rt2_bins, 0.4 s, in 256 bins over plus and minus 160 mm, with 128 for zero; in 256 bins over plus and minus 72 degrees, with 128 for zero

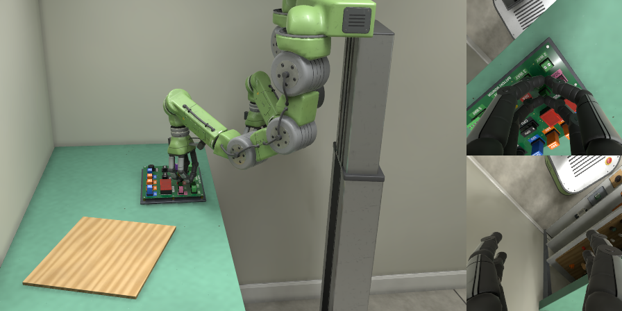R 190 -439 44, 0 0 -100, 50 87 0, 126, tips 18 -74 147, 18 74 147, -18 74 147, -18 -74 147. L 416 -82 60, -9 5 -99, 49 87 0, 0, tips 18 7 146, 18 -6 146, -18 -6 145, -18 7 145. Base. Camera 182 1585 805, 4 -93 -37, -100 -5 2

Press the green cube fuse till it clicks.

0 127 128 128 128 128 128 0 128 128 128 128 128 128 128 128 128 128 128 128 122 132 110 128 128 128 255 128 128 128 128 128 128 128 128 128 128 128 128 128 128 128
